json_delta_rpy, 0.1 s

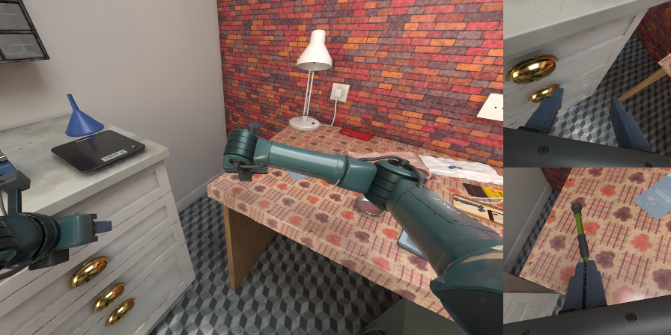R 591 -220 94, 58 -31 -75, -46 -89 2, 1. L 490 168 119, 70 -10 -70, -14 -99 0, 60. Base. Head -22 34. Camera 112 -33 450, 77 -31 -55, -37 -93 0

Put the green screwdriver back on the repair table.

{"right": {"position": {"x": 16.6, "y": 0.9, "z": -9.0}, "rotation": {"roll": -0.3, "pitch": -1.0, "yaw": -3.0}, "grip": 0.00}}
